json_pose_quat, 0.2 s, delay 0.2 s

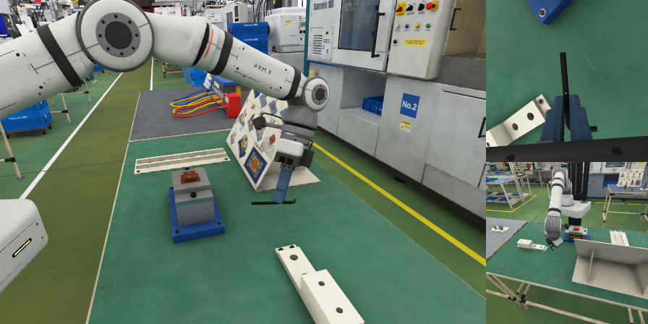R 650 245 74, -28 -33 -90, 23 89 -40, 6. Base. Camera 598 -315 405, -4 91 -40, 100 2 -4
{"arm": {"position": [0.650, 0.245, 0.074], "rotation": [0.116, -0.144, -0.965, 0.188], "gripper": 0.006}, "base": [0.000, 0.000, 0.000]}

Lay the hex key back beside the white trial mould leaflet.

{"arm": {"position": [0.633, 0.310, 0.041], "rotation": [0.168, 0.056, -0.984, 0.032], "gripper": 0.000}}
